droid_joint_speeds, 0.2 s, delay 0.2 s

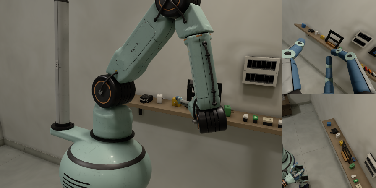R joints 96 32 131 59 97 -74, 162 -258 225, 89 43 -13, 42 -90 -9, 53, tips 0 -76 147, 12 7 147, -12 7 147. Torso joints 291. Base. Camera -704 -524 533, 82 49 -30, 51 -86 -1

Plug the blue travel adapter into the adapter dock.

[0.00, -0.01, 0.01, 0.00, 0.00, 0.00, 0.63, 0.000, 0.000, 0.000, 0.000, 0.000, 0.000, 0.000, 0.000, 0.000, 0.000, 0.121, 0.138, 0.00]
